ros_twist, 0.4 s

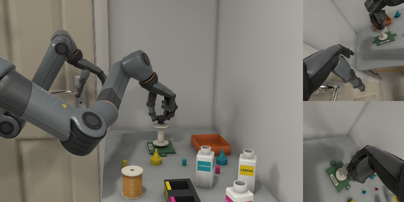R 659 -100 971, -1 0 -100, 100 1 -1, 34, tips 17 20 124, 26 69 124, 6 71 124, -13 40 61. L 492 113 1035, 0 0 -100, -100 0 0, 96, tips 17 13 122, 29 -106 123, 6 -107 125, -18 -107 121. Base. Camera 48 -1073 1300, 49 84 -23, 86 -51 0

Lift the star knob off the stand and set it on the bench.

right_twist: {linear: {x: -0.001, y: 0.001, z: 0.002}, angular: {x: 0.00, y: 0.00, z: 0.00}}
right_gripper: {position: 0.019}
right_thumb: {thumb_x: 0.000, thumb_y: 0.000, thumb_z: 0.000}
right_index: {index_x: 0.000, index_y: 0.000, index_z: 0.000}
right_middle: {middle_x: 0.000, middle_y: 0.000, middle_z: 0.000}
right_ring: {ring_x: 0.000, ring_y: 0.001, ring_z: -0.003}
left_twist: {linear: {x: 0.000, y: 0.000, z: 0.000}, angular: {x: 0.00, y: 0.00, z: 0.00}}
left_gripper: {position: 0.096}
left_thumb: {thumb_x: 0.000, thumb_y: 0.000, thumb_z: 0.000}
left_index: {index_x: 0.000, index_y: 0.000, index_z: 0.000}
left_middle: {middle_x: 0.000, middle_y: 0.000, middle_z: 0.000}
left_ring: {ring_x: 0.000, ring_y: 0.000, ring_z: 0.000}
cmd_vel: {linear: {x: 0.000, y: 0.000}, angular: {z: 0.000}}
